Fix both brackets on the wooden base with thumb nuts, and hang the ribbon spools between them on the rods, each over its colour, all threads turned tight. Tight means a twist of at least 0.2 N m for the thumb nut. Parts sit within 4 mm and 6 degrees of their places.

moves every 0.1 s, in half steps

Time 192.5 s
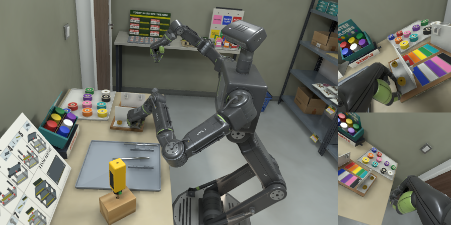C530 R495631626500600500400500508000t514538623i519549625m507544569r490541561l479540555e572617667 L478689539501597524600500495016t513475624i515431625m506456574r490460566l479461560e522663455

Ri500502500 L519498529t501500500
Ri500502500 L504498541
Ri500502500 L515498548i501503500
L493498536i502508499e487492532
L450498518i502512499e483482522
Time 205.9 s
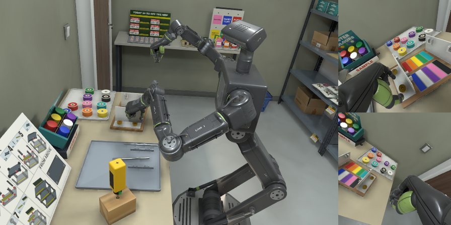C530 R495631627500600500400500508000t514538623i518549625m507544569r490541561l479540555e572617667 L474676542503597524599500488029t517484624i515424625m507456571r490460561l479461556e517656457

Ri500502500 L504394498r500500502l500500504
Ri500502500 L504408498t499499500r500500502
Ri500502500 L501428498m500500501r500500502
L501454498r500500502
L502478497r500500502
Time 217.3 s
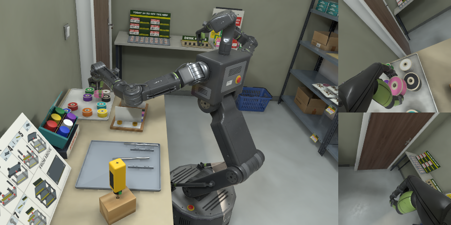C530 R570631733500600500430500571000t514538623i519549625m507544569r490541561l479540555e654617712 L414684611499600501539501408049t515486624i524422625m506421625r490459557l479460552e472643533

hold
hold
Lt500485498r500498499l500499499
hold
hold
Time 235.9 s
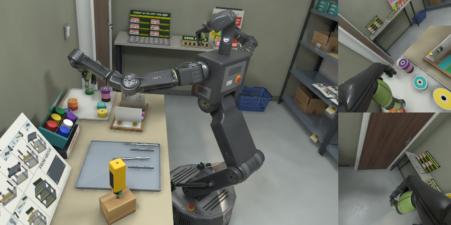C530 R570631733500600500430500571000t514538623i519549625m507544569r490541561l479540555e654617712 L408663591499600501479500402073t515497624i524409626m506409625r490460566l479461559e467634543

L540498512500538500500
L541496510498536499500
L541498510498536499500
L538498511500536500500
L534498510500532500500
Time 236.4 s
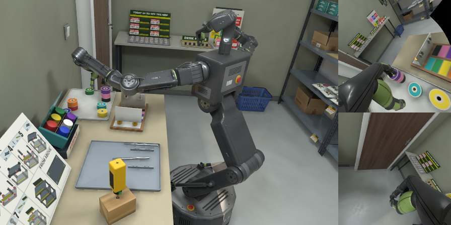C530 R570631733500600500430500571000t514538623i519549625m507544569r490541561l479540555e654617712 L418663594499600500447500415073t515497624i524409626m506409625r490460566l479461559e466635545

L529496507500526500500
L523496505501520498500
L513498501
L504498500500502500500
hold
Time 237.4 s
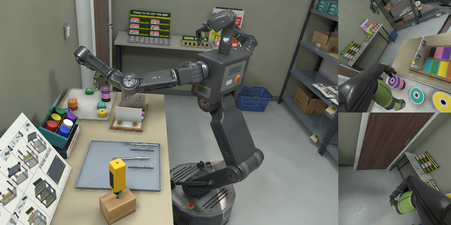C530 R570629737500600501430500571000t514538623i519549625m507544569r490541561l479540555e654617717 L422663600500600501438501422073t515497624i524409626m506409625r490460566l479461559e466636551

B537467501
B541463501
B541464500
B536469500
B526476501
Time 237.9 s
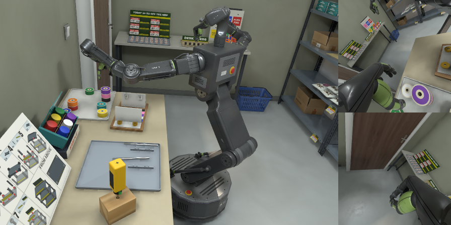C530 R568632768500600499430501571000t514538623i519549625m507544569r490541561l479540555e653617744 L420663630500600500438500422073t515497624i524409626m506409625r490460566l479461559e465636578

Rt501502499 B515486501
Ri500503500
Ri500503500
Ri500502500
hold
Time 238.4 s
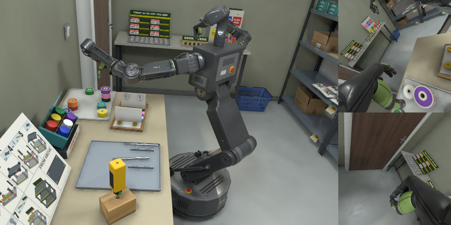C530 R568630768500600500430500571000t514538623i519549625m507544569r490541561l479540555e653617749 L420663630500600501438501421073t515497624i524409626m506409625r490460566l479461559e465636582

hold
hold
Rt501503499
hold
hold
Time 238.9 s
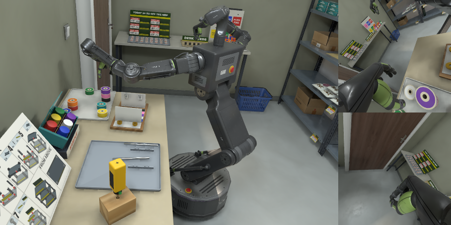C530 R568631770500600500430500571000t514538622i519549625m507544569r490541561l479540555e652617749 L420663632500600500438500421073t515497624i524409626m506409625r490460566l479461559e465636583

hold
L501504498
L502516497500502500500e500502496
L503546495e504504483
L503572492500502500500e509518482
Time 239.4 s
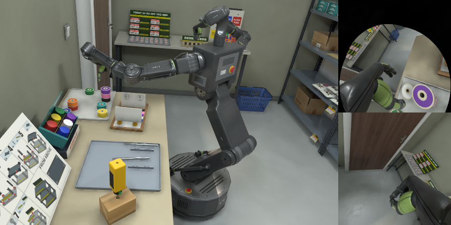C530 R568631770500600500430500571000t514538622i519549625m507544569r490541561l479540555e652617749 L420670631500600500437500422073t515497624i524409626m506409625r490460566l479461559e465637581

L504576491500502500500
L503568495500502500500
L502550497
L503534499
L503516499
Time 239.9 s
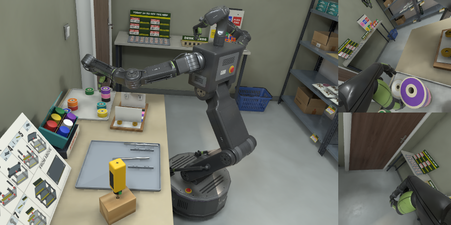C530 R568631770500600500430500571000t514538622i519549625m507544569r490541561l479540555e652617749 L421685630500600500436500423073t515497624i524409626m506409625r490460566l479461559e467642580

hold
hold
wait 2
L498504506499500502500
Rt501503500 L496510509499498502500
L497508508
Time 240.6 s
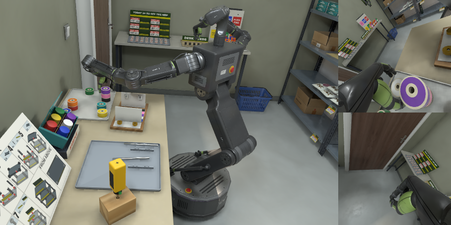C530 R568631770500600500430500571000t514538623i519549625m507544569r490541561l479540555e652617749 L420687631500600500437500423073t515497624i524409626m506409625r490460566l479461559e467643581

L499500502500498500500
hold
hold
L504506498t500495500i500504500m500505500
L504514498
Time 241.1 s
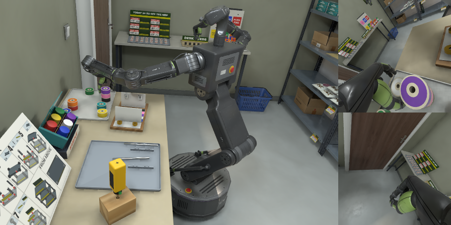C530 R568631770500600500430500571000t514538623i519549625m507544569r490541561l479540555e652617749 L420688631500600500437500422072t515497624i524410626m506410625r490460566l479461559e467644581

L503518499t500495500i500504500m500505500
L503518499t500495500i500504500m500505500
L503516499t500496500i500504500m500505500
L503510499t500496500i500504500m500505500
L500504500t500496500i500505500m500505500
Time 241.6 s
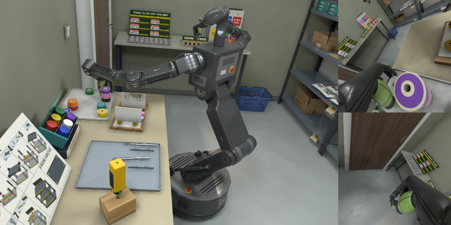C530 R568631770500600500430500571000t514538623i519549625m507544569r490541561l479540555e652617749 L420692631500600500437500422057t515489624i524416626m506418625r490460566l479461559e467645581

L501500498t500496500i500505500m500505500
L503500499t500496500i500505500m500505500
Lt500501500i500505500m501500500
Li500505500m500499500
L501496498t500499500i500501500m500501500
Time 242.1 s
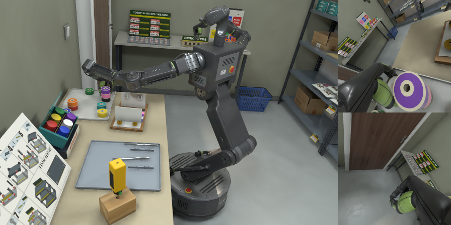C530 R568631770500600500430500571000t514538623i519549625m507544569r490541561l479540555e652617749 L420693631500600500437500422052t515489624i524423626m506421626r490460566l479461559e467646581

L502476501t500491500i499502500m500505499r500500499l500500499
L500454507t501485498i499504499m500507498r500500497l500500497
L494434527t501483498i499506499m500508498
L489426550t501485498i499507499r500500497
L484426566500498500500t501485498i499508499m500509498r500500497l501499498
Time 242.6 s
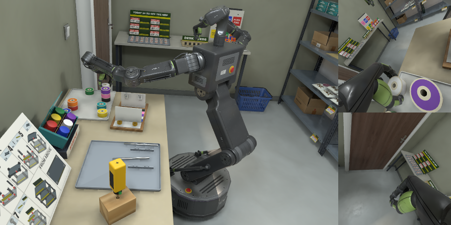C530 R568631770500600500430500571000t514538623i519549625m507544569r490541561l479540555e652617749 L418681637500600500437500422049t515487624i524423625m506422625r490460563l479460557e465641587

L481430573l501499498
L482436572500500500500r500500497l501499498
L485440567t500485498r500500497l500500498
L488452552
L492464538r500499497l500500498
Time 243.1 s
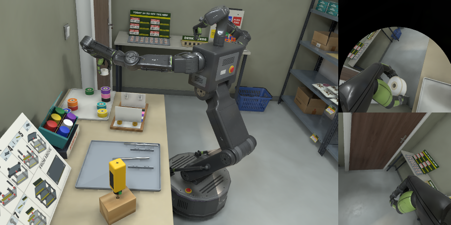C530 R568631770500600500430500571000t514538623i519549625m507544569r490541561l479540555e652617749 L413665655500600500438500422049t515487624i524423625m506422625r490460559l479460554e462627611

L497480519
L501492506
L502498497r500499499l500499499
hold
Ri500502500
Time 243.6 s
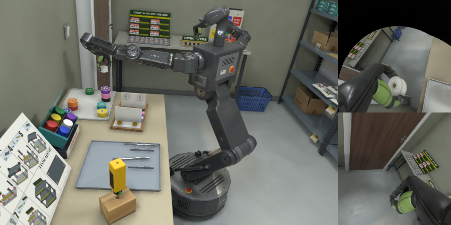C530 R568631770500600500430500571000t514538623i519549625m507544569r490541561l479540555e653617749 L412662658500600500438500422049t515487624i524423625m506422625r490459557l478459552e463621617

Lr499499499l500499499
hold
hold
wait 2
L504498498 B497503500
B489510500
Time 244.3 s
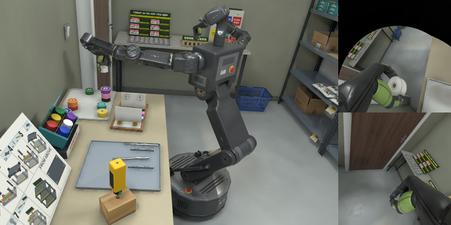C530 R568631769500600500430501571000t514538623i519549625m507544569r490541561l479540555e652617749 L412663657500600499438499422049t515487624i524423625m506422625r490458556l478458551e463622616

B477520499
B467529499
B461535499
B458537499
B460534499
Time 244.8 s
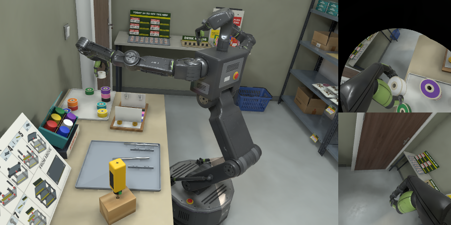C530 R570630742500600500430500571000t514538623i519549625m507544569r490541561l479540555e654617725 L413662630500600500438500422049t515487624i524423625m506422625r490458556l478458551e464622592

B467529500
B477520500
B489510500
hold
hold
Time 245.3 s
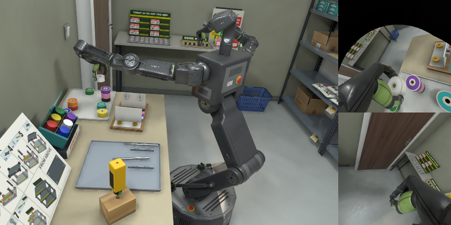C530 R570631732500600500430500572000t514538623i519549625m507544569r490541561l479540555e655617711 L414662620500600500438500422049t515487624i524423625m506422625r490458556l478458551e465622579

hold
hold
hold
Rt501503499
hold
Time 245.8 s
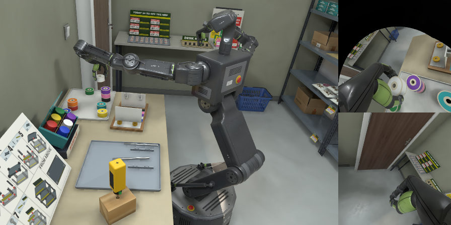C530 R570630732500600500430500572000t514538623i519549625m507544569r490541561l479540555e655617712 L414662620500600500438500422049t515487624i524423625m506422625r490458556l478458551e465622579

hold
hold
hold
L503500499
L502516501500498500500
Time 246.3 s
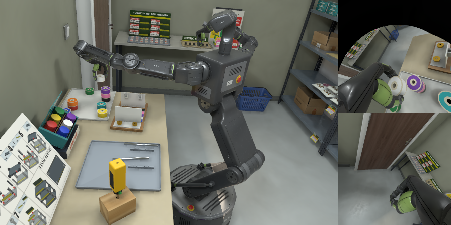C530 R570631732500600500430500571000t514538623i519549625m507544569r490541561l479540555e655617712 L414663621500600500438500422049t515487624i524423625m506422625r490458556l478458551e465622580

L503532502
L503534502
L503526499
L503512499
hold
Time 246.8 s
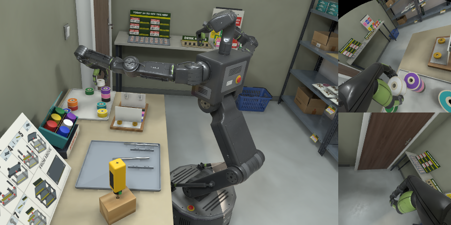C530 R570631732500600500430500572000t514538623i519549625m507544569r490541561l479540555e655617712 L414670622500600500438500421049t515487624i524423625m506422625r490458556l478458551e465626579

hold
L504496498500498500500
hold
hold
hold
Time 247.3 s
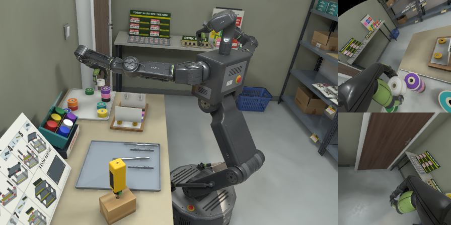C530 R570631732500600500430500572000t514538623i519549625m507544569r490541561l479540555e655617712 L414670622500600500439500421049t515487624i524423625m506422625r490458556l478458551e465626579

L514500490
Ri500502500 L527500480502500501500
L535500472
L536500473504500500500
L534502477
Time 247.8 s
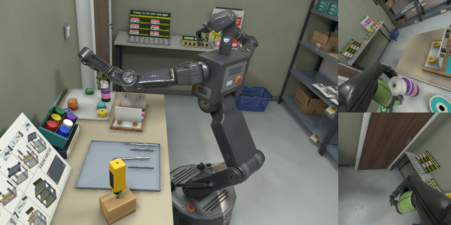C530 R570631732500600500430500572000t514538623i519549625m507544569r490541561l479540555e655617711 L421671616499600501439501421049t515487624i524423625m506422625r490458556l478458551e464638563

L524506485
L512510493
L506508499
hold
hold
Lt500485498i500507499m500508499r500499500
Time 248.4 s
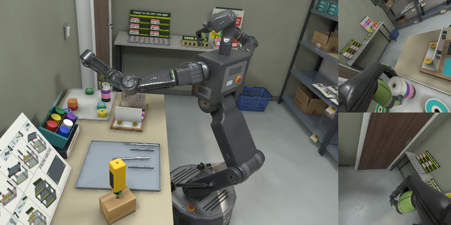C530 R570631732500600500430500571000t514538623i519549625m507544569r490541561l479540555e655617712 L423672615499600502439501421049t515487624i524423625m506422625r490458556l478458551e465641558

L501500498t500493500i500503500m500504500
Lt500501500i500499500m500499500r500501500
Lt500503500i499498500m500498500r500501500
Lt500504500i499496500m500496500
L501490498500494500500t500511500i500487500m500488500r500501502l500501502
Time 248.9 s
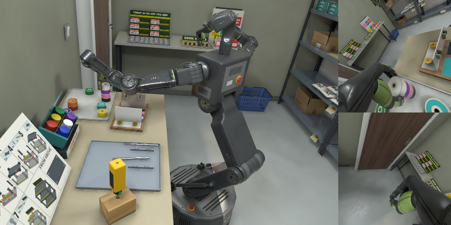C530 R570631732500600500430500572000t514538623i519549625m507544569r490541561l479540555e655617712 L423673615499600502439501420056t515490624i523420626m506419626r490458556l478458551e465641558

L503474499500484500500t500509500r500501503
L504458498500474500500t500506500r500501507l501502505
L502448497500468500500t500501500l501503504
L501442498500466500500r500500505l501502505
L501442498502464501500r500499503l500501504
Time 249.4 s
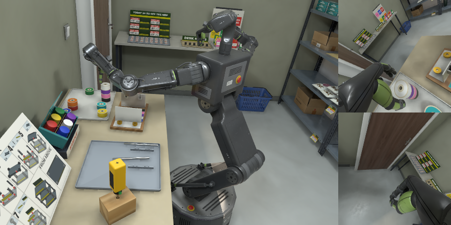C530 R570631732500600500430500572000t514538623i519549625m507544569r490541561l479540555e655617712 L423661615499600501462501407074t515498624i524409626m506409626r490460564l479461557e466640552

L498448496503462499500r500500502
L495458492501462498500r500500502e502484471
L491468485500464500500
L487478480500464500500
L480492475500464500500
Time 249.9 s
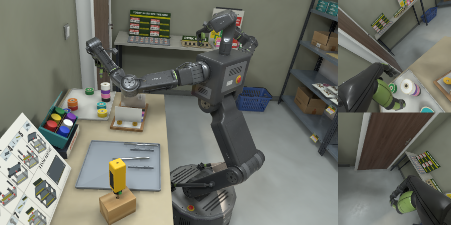C530 R570631732500600500430500572000t514538623i519549625m507544569r490541561l479540555e655617712 L420652612499600501497501400074t515498624i524409626m506409626r490460566l478461559e467636544

L476502470500462500500
Ri500502500 L472512465500462500500
L470518462500464500500
L468522460500464500500
L468522460500464500500
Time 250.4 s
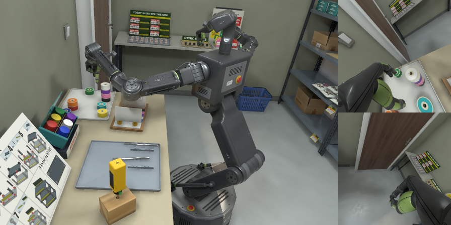C530 R570631732500600500430500572000t514538623i519549625m507544569r490541561l479540555e655617712 L412657602499600501531501405074t515498624i524409626m506409626r490460566l478461559e470636534

L468522460500464500500
L470522462500464500500
L470522462500462500500
L468522460500462500500
L468522460500464500500
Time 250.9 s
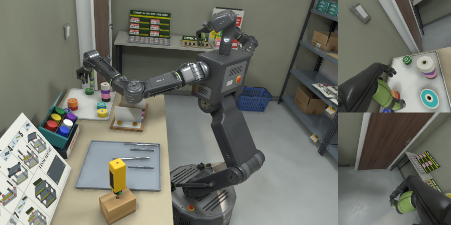C530 R570631732500600500430500572000t514538623i519549625m507544569r490541561l479540555e655617712 L403664591499600500562501422074t515498624i524409626m506409626r490460566l478461559e473635527

L468520460500464500500
L470522462500464500500
R503498499 L470522462500462500500
L468522460500462500500
L468520460499464502500
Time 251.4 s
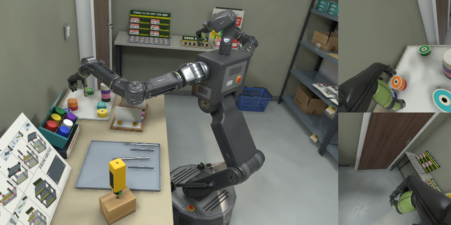C530 R570631732500600500430500572000t514538623i519549625m507544569r490541561l479540555e655617712 L394670581500600500585500448074t515498624i524409626m506409626r490460566l478461559e475635524

L470522462499464502500
L470522462500464500500
L470522462500464500500
L470520462500462500500
Ri500503500 L470520462500462500500
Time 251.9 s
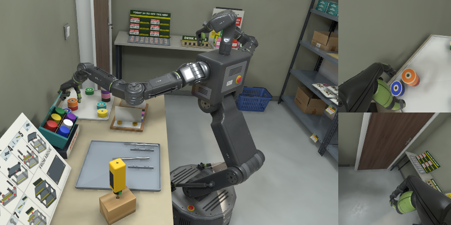C530 R570631732500600500430500572000t514538623i519549625m507544569r490541561l479540555e654617712 L385677570500600500598500480074t515498624i524409626m506409626r490460566l478461559e474637526

Ri500503500 L471520464500464500500
Ri500503500 L474520467498468499500
Ri500502500 L480518473497474501500
Ri500502500 L488522482499484502500
Ri500502500 L495526492
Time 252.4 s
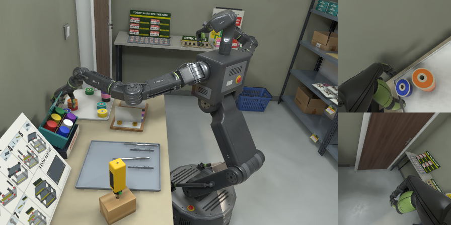C530 R570631732500600500430500572000t514538623i519549625m507544569r490541561l479540555e655617712 L379683564500600500600500503074t515498624i524409626m506409626r490460566l478461559e472640531

L499516497500498500500
hold
hold
hold
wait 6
L504504505
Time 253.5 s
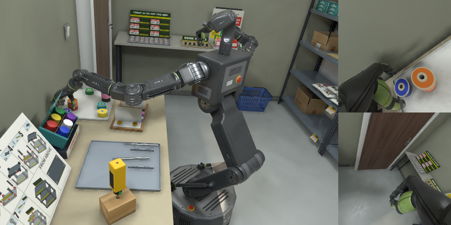C530 R570631732500600500430500572000t514538623i519549625m507544569r490541561l479540555e655617712 L379685563500600500600500504074t515498624i524409626m506409626r490460566l478461559e472641531

L506510509501498503500
L506508509
hold
hold
L503504499499500497500t500496500i500504500m500505500
L503512499
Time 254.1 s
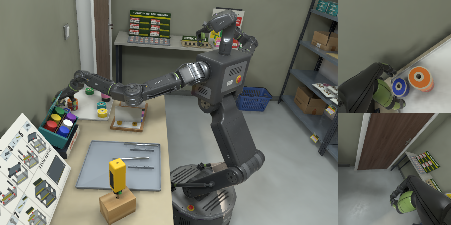C530 R570631732500600500430500572000t514538623i519549625m507544569r490541561l479540555e655617712 L379687565500600500600500504073t515497624i524409626m506410626r490460566l478461559e472642531

L503518499t500496500i500504500
L503520499t500496500i500504500m500505500
L503514499t500496500i500504500m500505500
L503508499t500496500i500504500m500505500
Lt500496500i500504500m500505500
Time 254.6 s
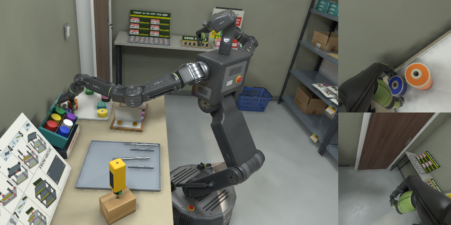C530 R570631732500600500430500572000t514538623i519549625m507544569r490541561l479540555e655617712 L379692565500600500600500504059t515491624i524416626m506418626r490460566l478461559e473643532

L502500501t500496500i500504500m500505500
L500500500t500496500i500505500m500506500
Lt500496500i500505500m500506500
Ri500502500 L503498499t500501500i500505500m500500499
L503494499i500506500
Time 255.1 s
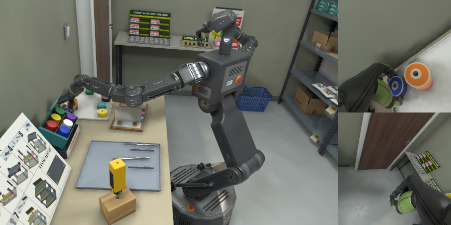C530 R570631732500600500430500572000t514538623i519549625m507544569r490541561l479540555e655617712 L379693565500600500600500504051t515489625i524422626m506423626r490460566l478461559e472644532

L503476499t500497500i500501500m500503499
L503452499t501490499i499502499m500506499r500500498l501500499e497478493
L504424500t501483498i499504499m500508499r500500497l501499497
L508406503t501483498i499506499m500508499
L520400513i500508499m500509498r500500497
